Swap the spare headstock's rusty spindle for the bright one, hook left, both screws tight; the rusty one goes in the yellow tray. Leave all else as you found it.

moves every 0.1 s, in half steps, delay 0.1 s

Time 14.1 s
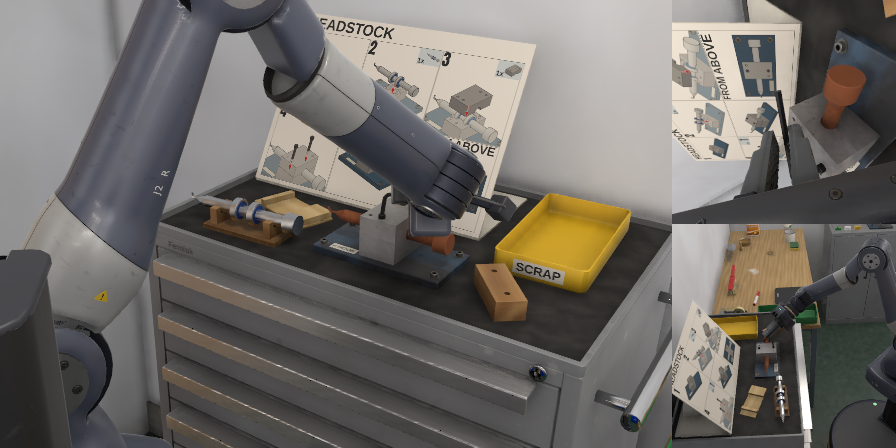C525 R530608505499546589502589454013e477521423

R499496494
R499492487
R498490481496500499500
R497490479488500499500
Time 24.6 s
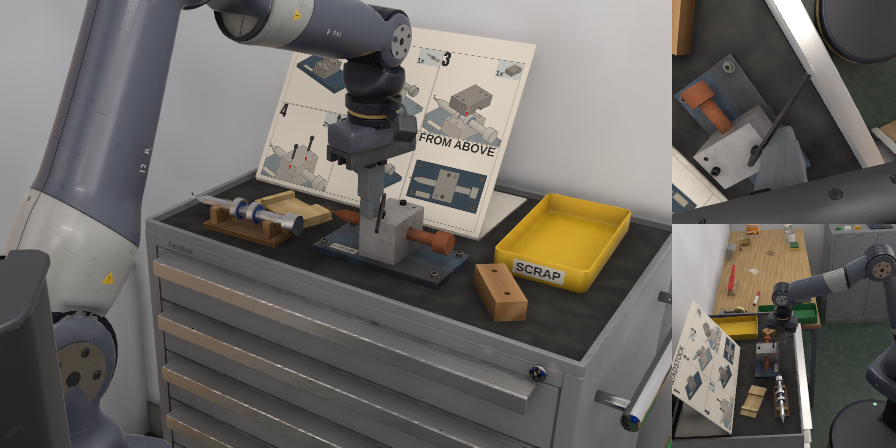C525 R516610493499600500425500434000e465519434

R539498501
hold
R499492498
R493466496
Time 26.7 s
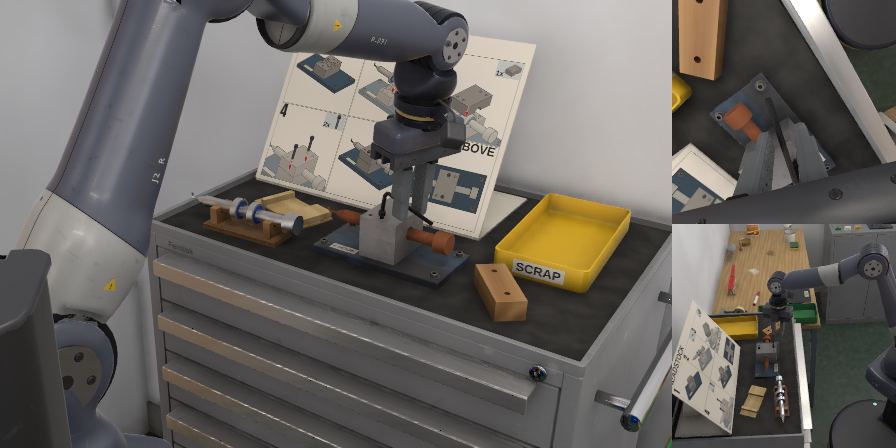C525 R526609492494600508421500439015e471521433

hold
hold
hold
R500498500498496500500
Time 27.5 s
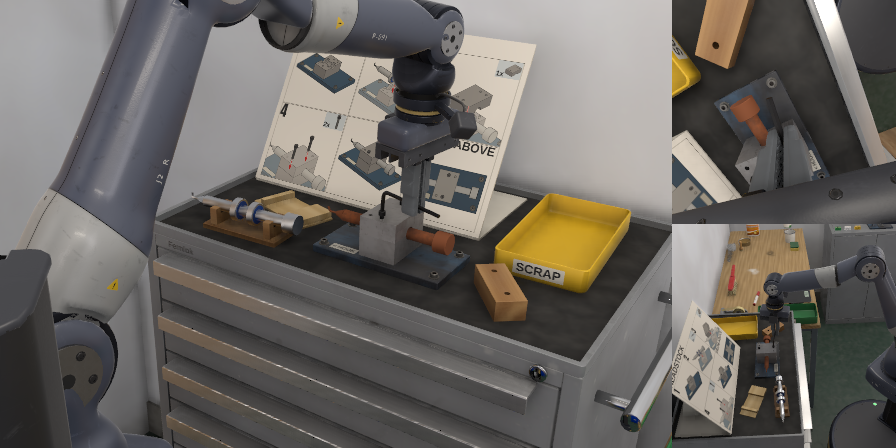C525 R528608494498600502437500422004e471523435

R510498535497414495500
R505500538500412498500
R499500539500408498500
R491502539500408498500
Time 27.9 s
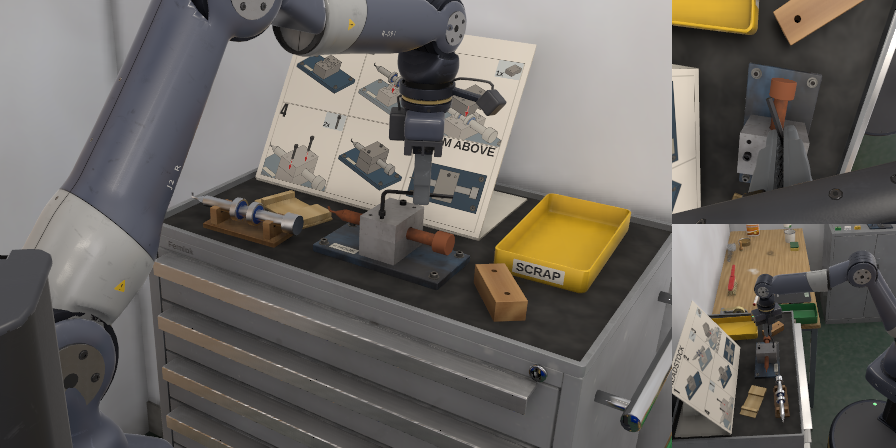C525 R531608502500600500497500400004e474527441

R485500537500410498500
R480502532500414500500
R481502520500442500500
R488502507500472502500
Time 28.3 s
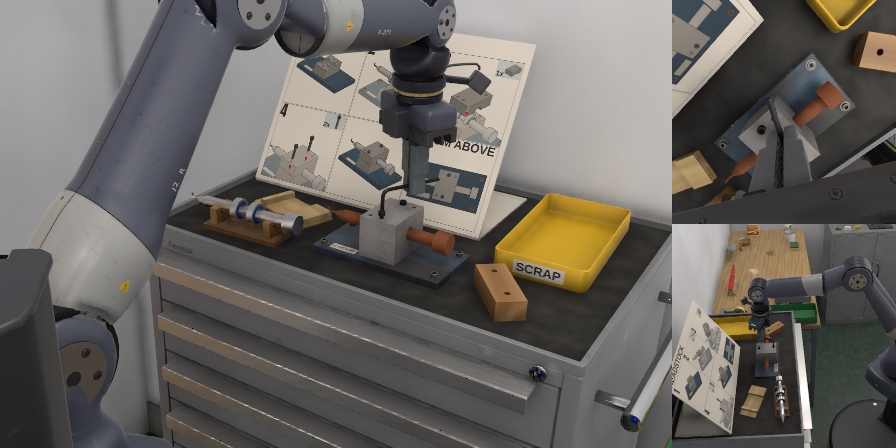C525 R528608510501600501559500420004e474530446

R492502500500490502500
hold
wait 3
R495500497
R495496497
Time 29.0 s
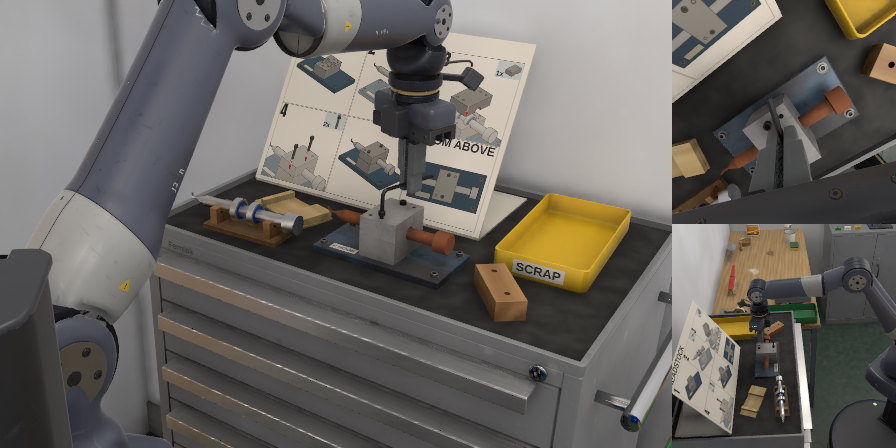C525 R528608511500600501563500422004e474530446

R497492497
R498488508500496502500
R500488525500492500500
R506494551500484500500
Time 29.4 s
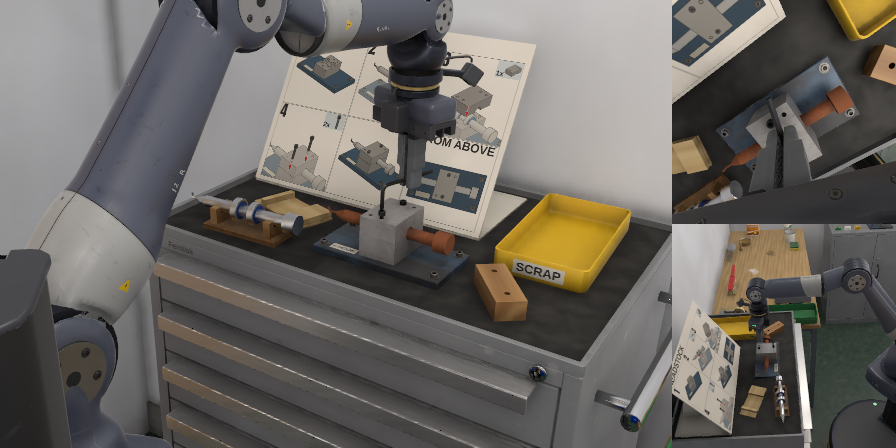C525 R528606513500600501565501424004e475532448

R510500568500478500500
R510504562500480500500
R504502544500486498500
R501500521
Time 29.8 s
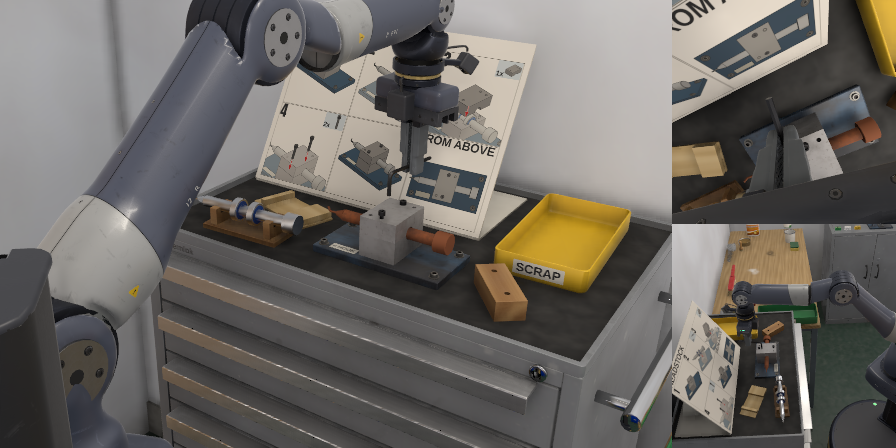C525 R530606526500600500575500434004e479543458

hold
hold
hold
hold
R505498495502492500500
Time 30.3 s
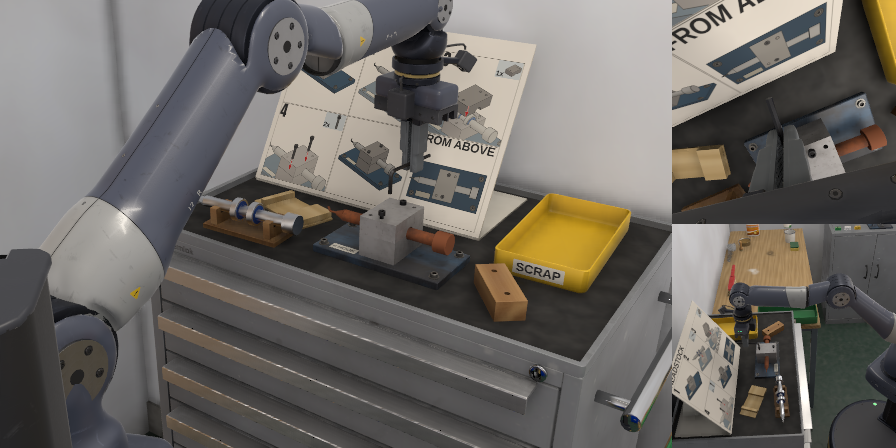C525 R530606527500600500576500434004e479544459

R510498492502484499500
R513498491502482499500
R513498491502484499500
R508502494
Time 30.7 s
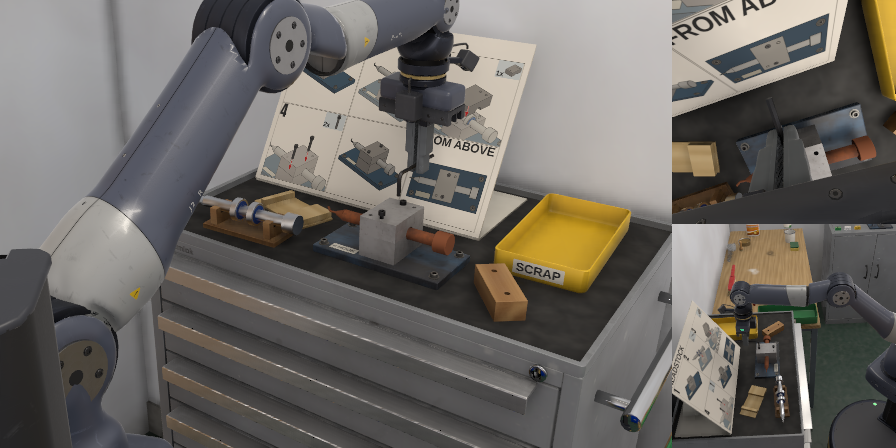C525 R533606526500600502582501443004e480543458

R502504499
R500504500
R500504498
R500504498
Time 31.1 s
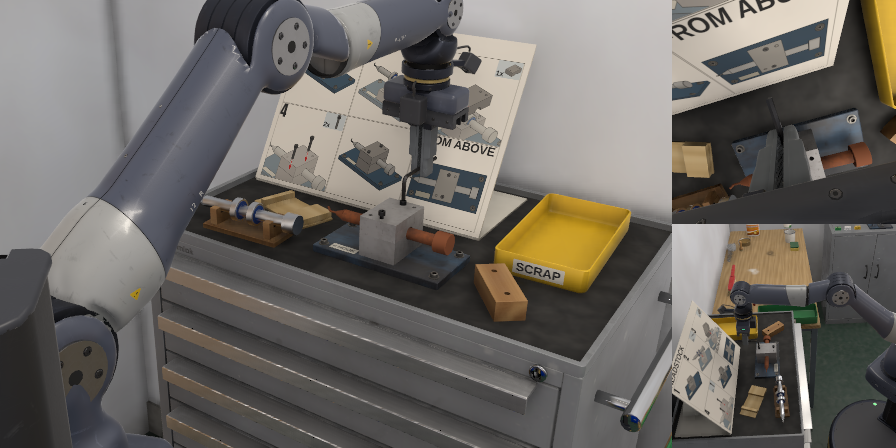C525 R534608525500600503583501445004e481544457

R500504498
hold
R500502498
R505502495502516500500
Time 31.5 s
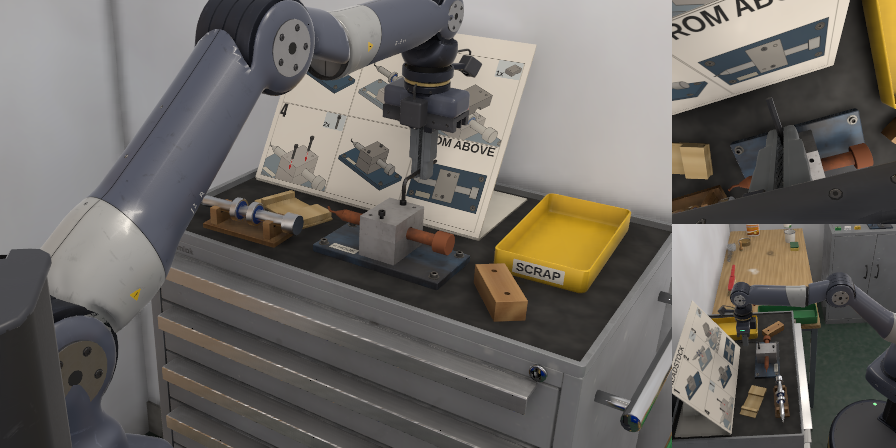C525 R534609525500600502583501445004e481544457

R508502492502526500500
R501502496500504498500
R491502504500476498500
R486502507500464498500
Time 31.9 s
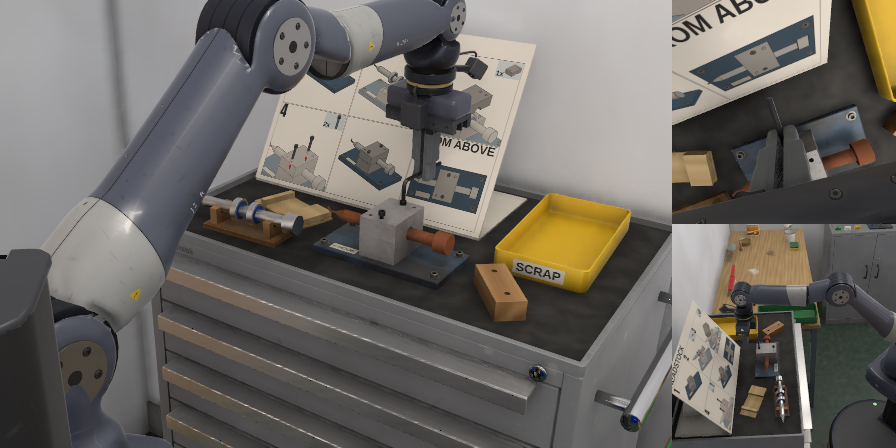C525 R534609525501600503580501440004e481543457

R484504506500462498500
R489504503500476500500
hold
R499502498500498500500
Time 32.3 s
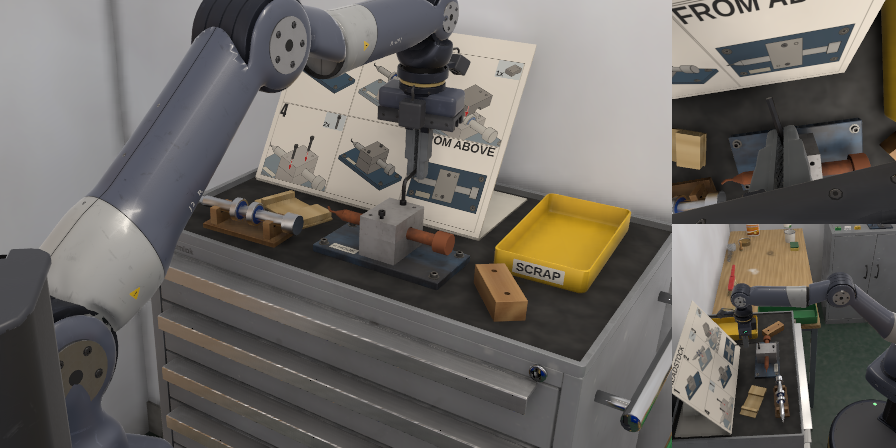C525 R532609526500600503591501458004e480543458

R499502498
R499502498500498500510
hold
hold
hold
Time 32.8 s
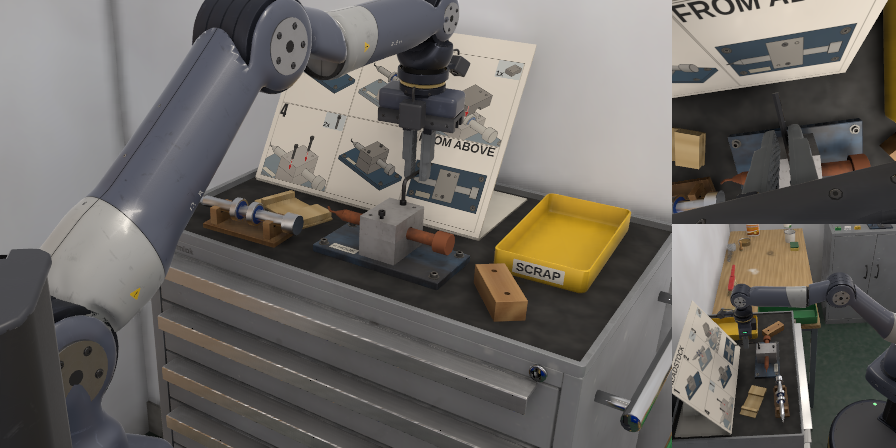C525 R532610526500600503591501458014e480544458

R498494500
R498478500
R499464494
R510470478498500500500
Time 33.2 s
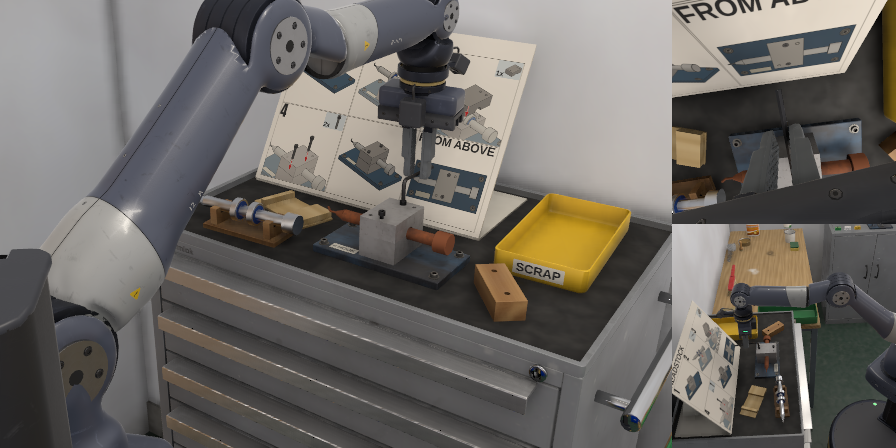C525 R532607526500600503591501458014e480543457

R520488462494500499500
R522508458
R518520467498500500486
R509530480
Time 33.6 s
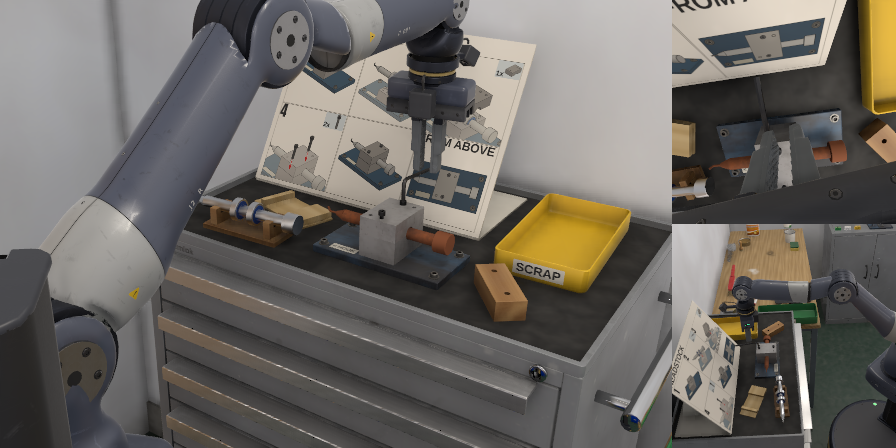C525 R536605519500600500591500458014e481541454

R501532496
R488520516500502500500
R474504531500504500500
R455498534500506500500
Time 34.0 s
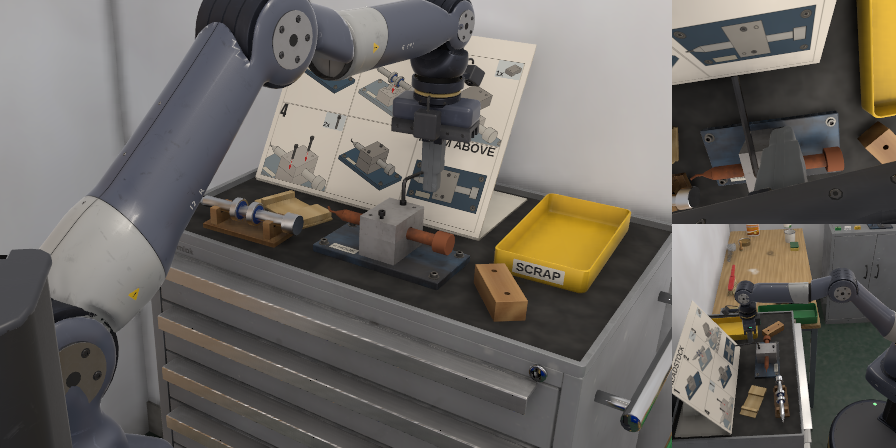C525 R536611519500600500591500458000e481542455

R439498524502506500500
R429498503502506500500
R433498478500506500500
R450498453500506500500
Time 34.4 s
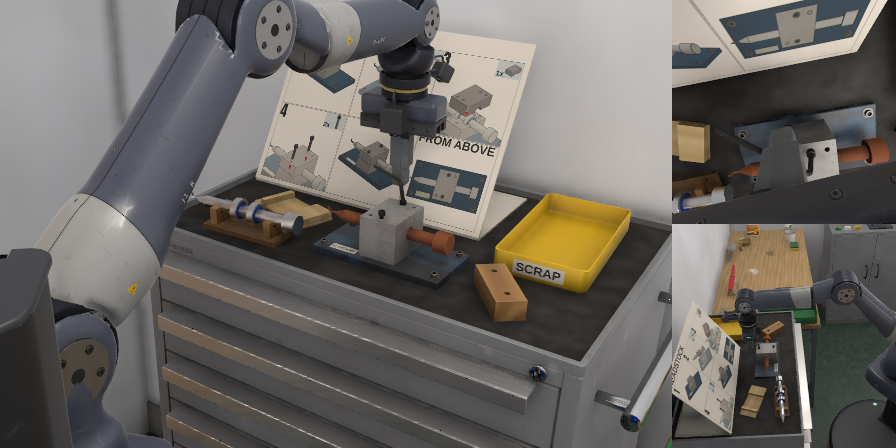C525 R524611524500600500589500454000e475538456

R470498437500506502500
R494498431500506502500
R520498433500508500500
R544498447500508500500
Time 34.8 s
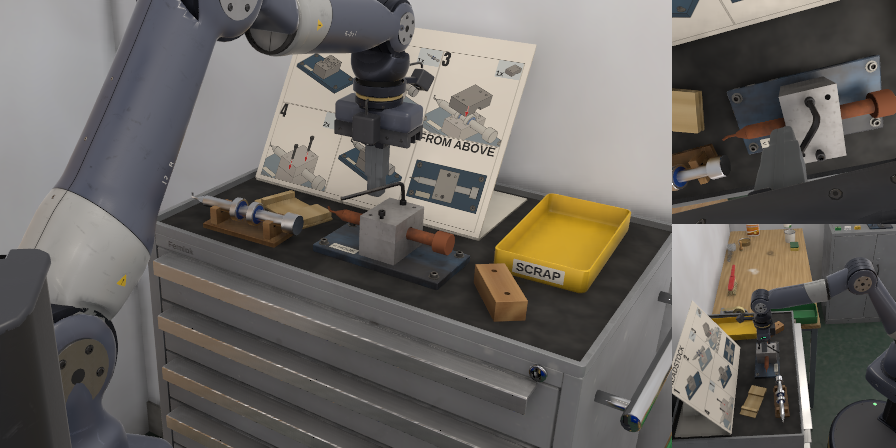C525 R518611511500600500586500449000e469526444

R559498467500506500500
R567498494500506500500
R566500518500506500500
R552500541500506500500
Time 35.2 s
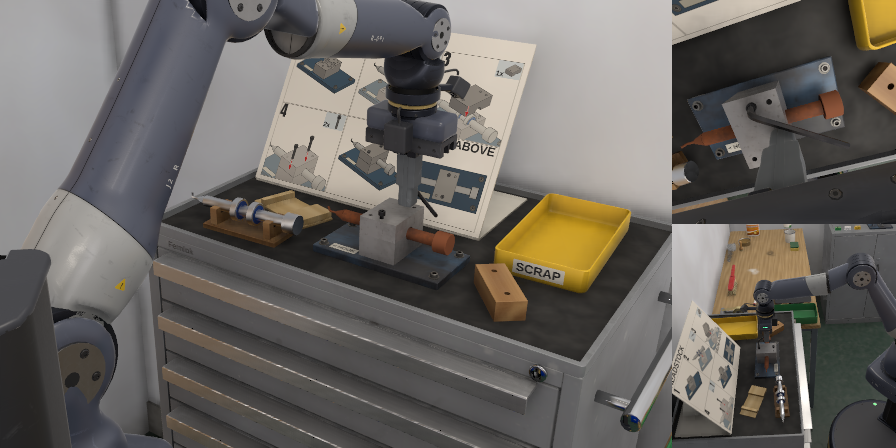C525 R529610505500600501584500445000e474529444

R533498557500506500500
R505498565500506500500
R480498565500506500500
R455498551500506498500
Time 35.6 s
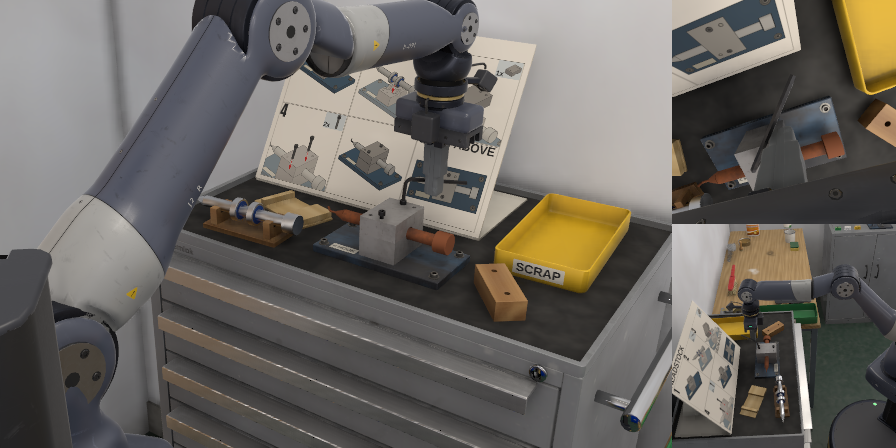C525 R536611519499600500581501441000e481542455

R441498533500508498500
R433498506502508500500
R432500482501506502500
R447498456500506500500
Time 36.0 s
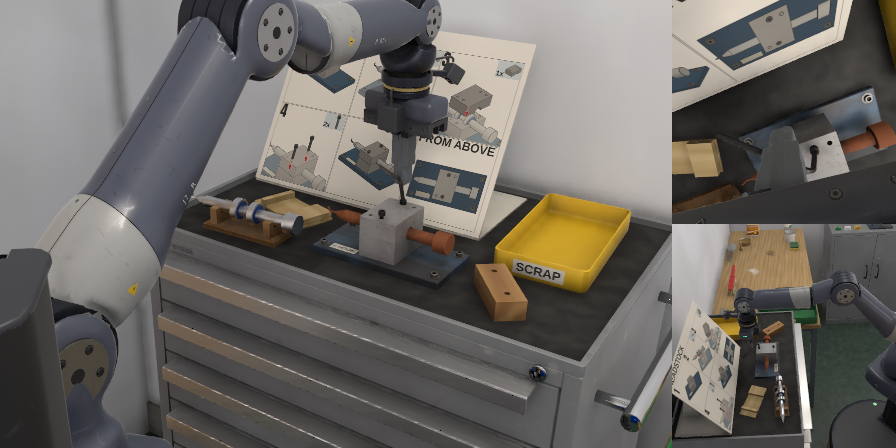C525 R523611524500600500577500437000e473536454

R463498440500506500500
R490498432500506500500
R515498431500506500500
R540498446500506502500
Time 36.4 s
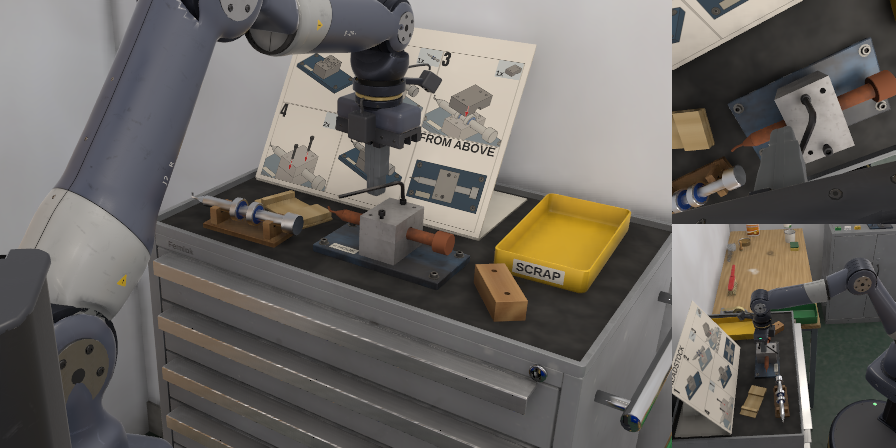C525 R517611511501600500575500433000e469527444

R556498462500506502500
R567498487500506500500
R567498512500508500500
R555500538498506500500
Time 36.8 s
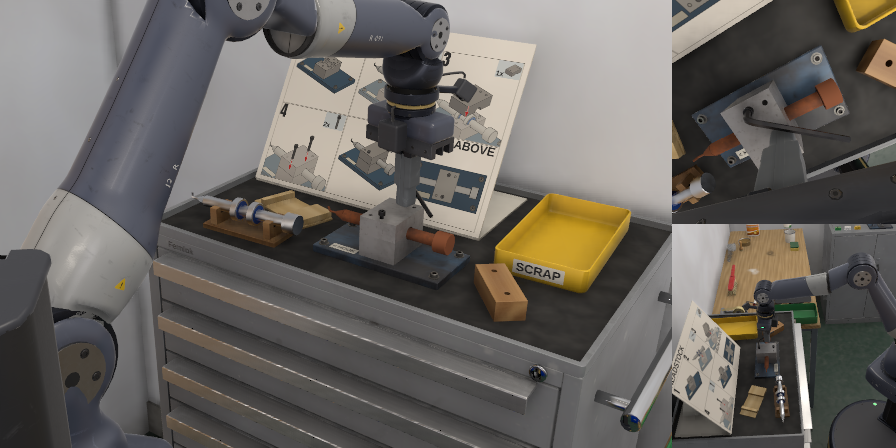C525 R530610505499600501571501430000e476531445

R536500556500506498500
R509498566500506498500
R484498566500506500500
R460498556500506500500
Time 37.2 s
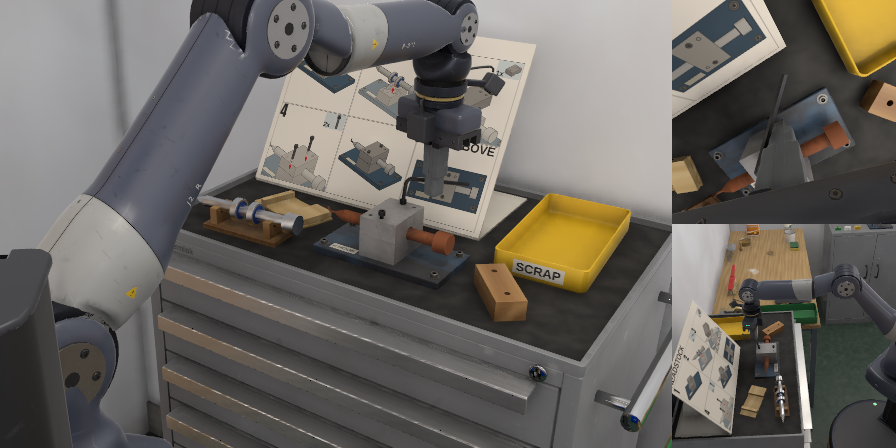C525 R536610518500600500568500426000e481542455

R442498537502508500500
R431498512502508500500
R433498486500506500500
R445498464500506500500
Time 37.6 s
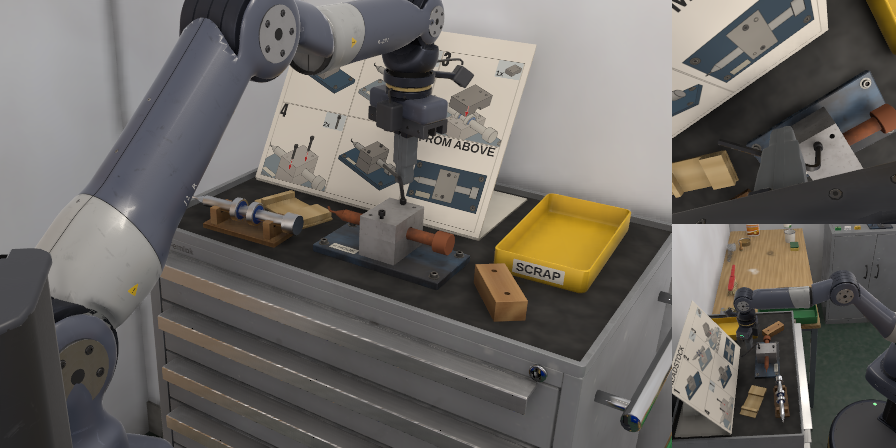C525 R524611524500600500564500423000e474537455

R460498453502506500500
R476498453
R491498459500502500500
R498498475
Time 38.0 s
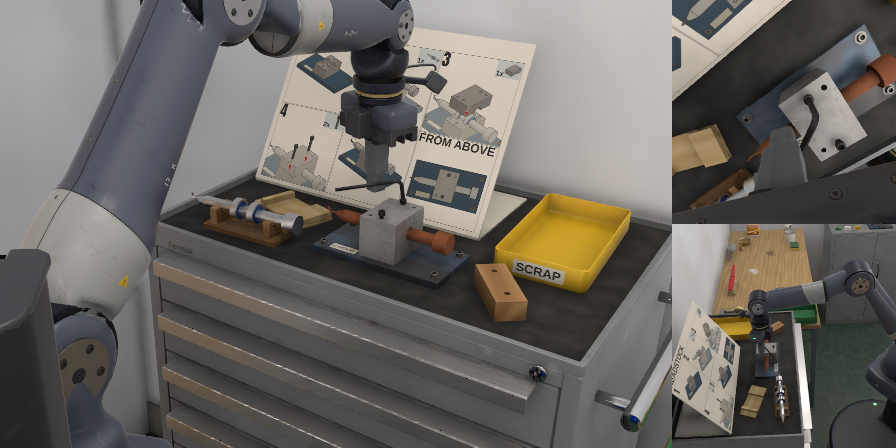C525 R516610515500600501561501421000e469528447

hold
hold
hold
hold
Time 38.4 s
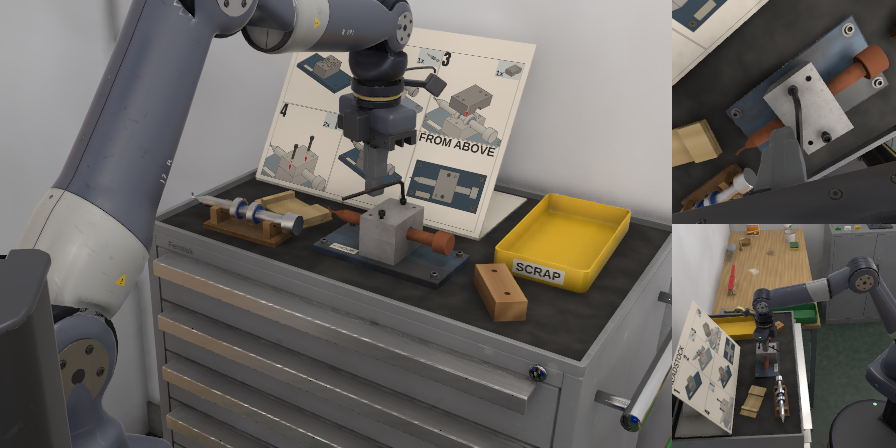C525 R516610513500600500561500421000e469528446

hold
R507500479500502500500
R520500462500504500500
R538498456500506500500
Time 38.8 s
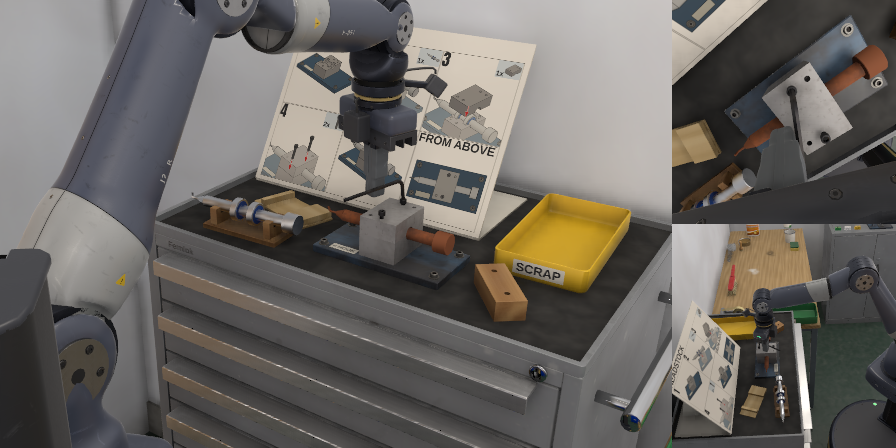C525 R517611512500600500560500420000e469527445

R554498464500508500500
R563498484500506500500
R567498506500506500500
R558500533500506500500
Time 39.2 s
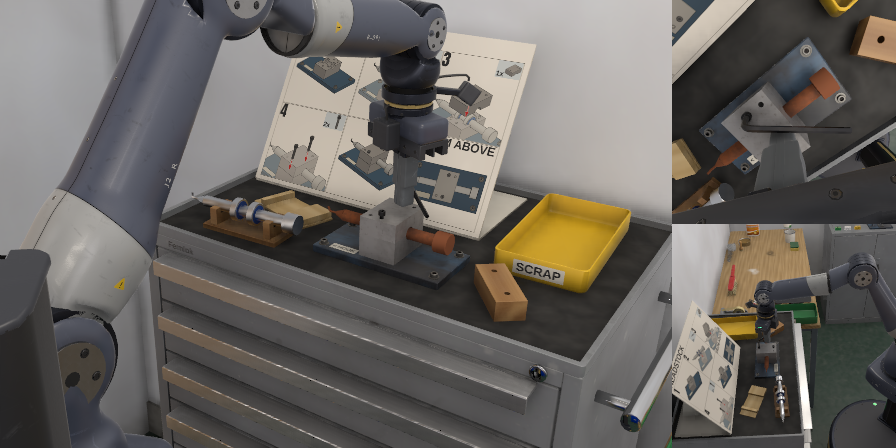C525 R527610505500600501557501417000e473528443

R541500553500506500500
R513498565500506500500
R490498568500506500500
R464498557500508498500
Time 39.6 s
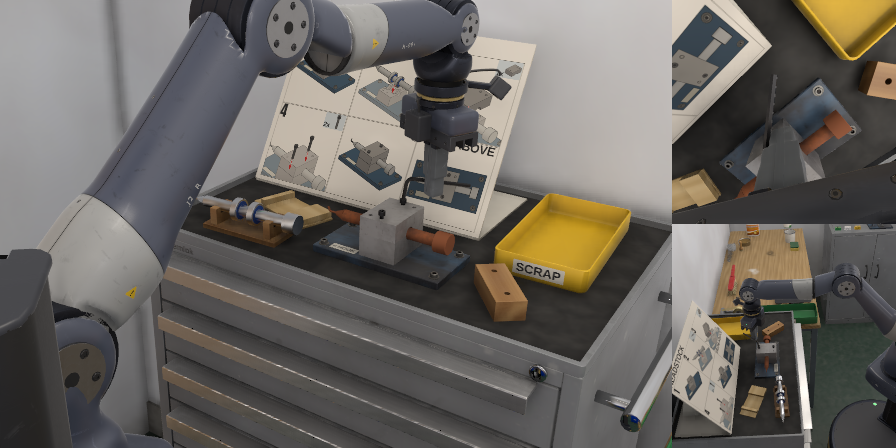C525 R536610517499600500552501415000e481541454

R445498540500508498500
R432496517502506500500
R430498491502506500500
R441498465500506500500
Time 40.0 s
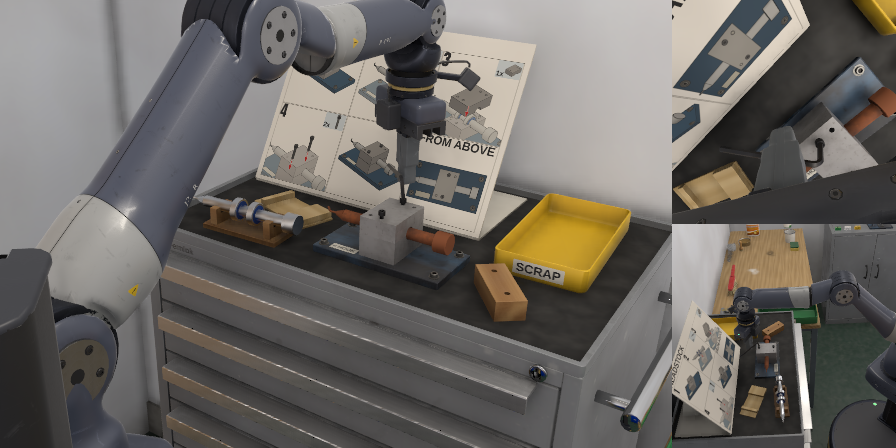C525 R524610524500600500547500412000e474537455

R458498445500506500500
R481498434500506500500
R505498429500508502500
R531500440500508502500
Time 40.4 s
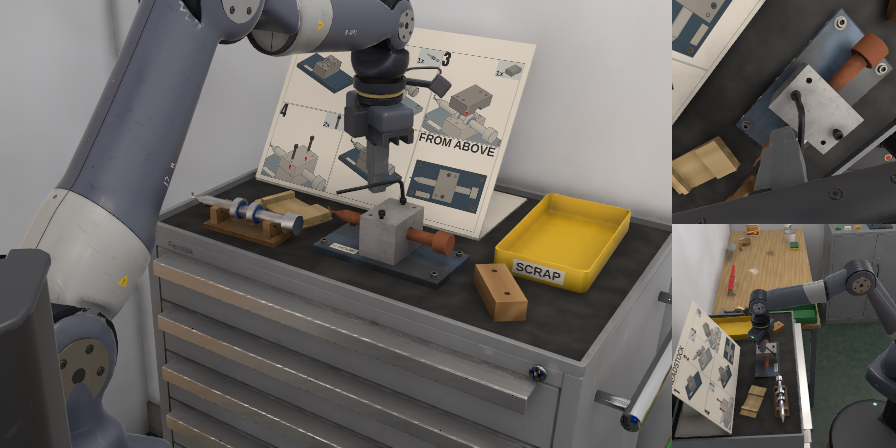C525 R517610513500600500543500410000e469527445

R553500453500506500500
R565498479500506500500
R567498504500506500500
R558500531498506500500
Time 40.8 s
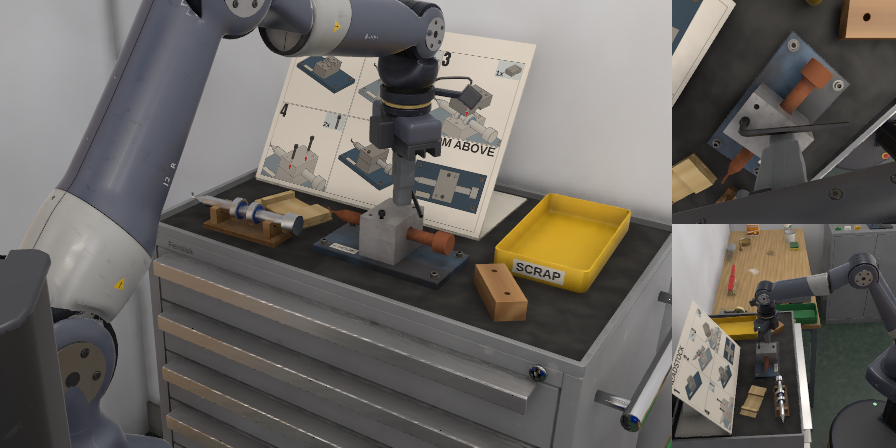C525 R528610505500600501538501408000e475530444

R545500550498506500500
R520498562500506500500
R494498567502506500500
R467498560502506499500
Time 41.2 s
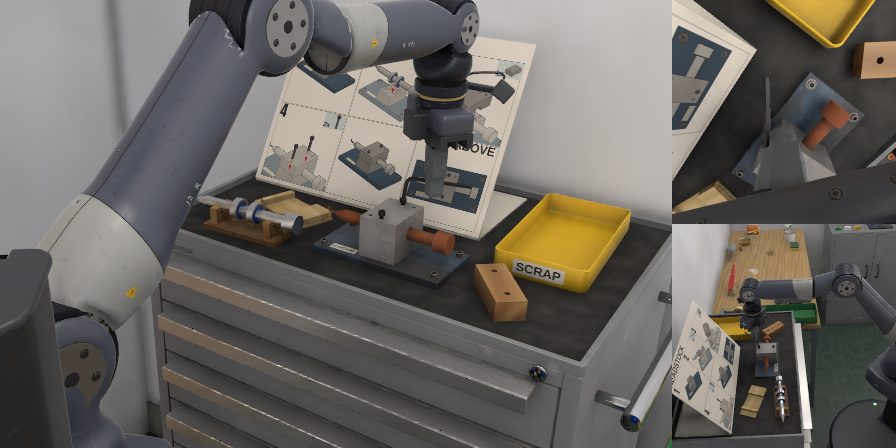C525 R536610516499600500534500406000e481541454

R448498545500506498500
R433498521500506500500
R429498495502508500500
R438498468502508500500
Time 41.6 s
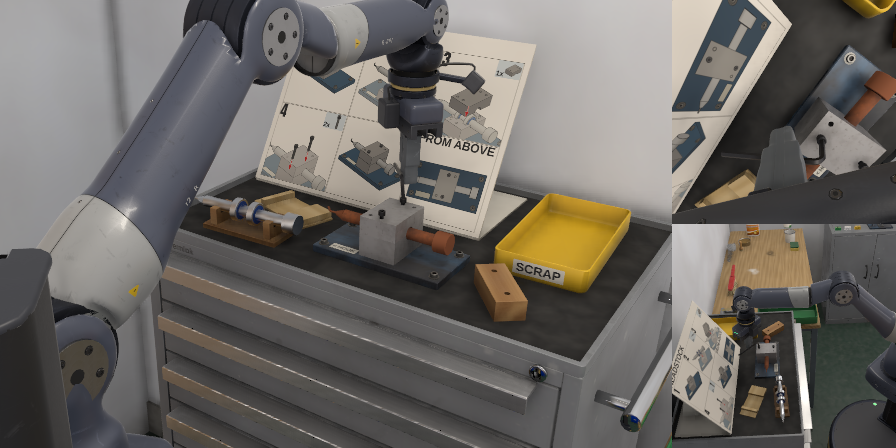C525 R525611524500600500529500404000e474537455

R453498449500506500500
R477498435500506500500
R500498430
R528498437500502502500
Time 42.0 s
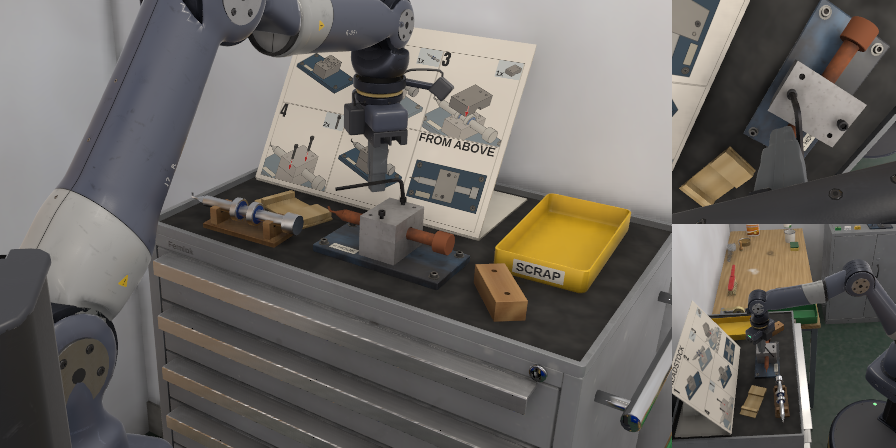C525 R517610513501600501525500403000e469527445

R549498450
R564498474
R568498498
R561500521
